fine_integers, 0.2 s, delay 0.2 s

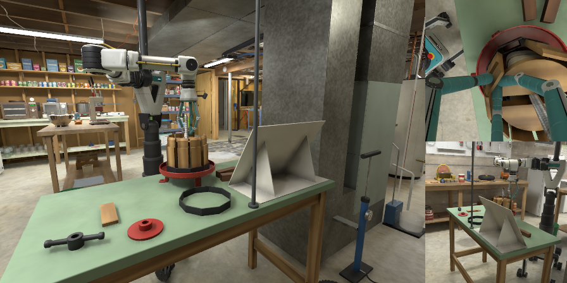R 489 -242 212, -2 2 -100, 41 -91 -3, 3, tips 0 -11 198, 4 4 197, -4 4 197. Base. Camera 1053 -1045 342, -47 86 -18, 88 48 -1
48864,-24188,21171,-30444,-6594,258,278,0,-1134,19826,399,449,19736,-403,447,19740,0,0,0

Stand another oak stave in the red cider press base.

48920,-24215,20744,-30446,-6587,266,351,0,-1272,19843,521,509,19757,-527,506,19761,12,1,0
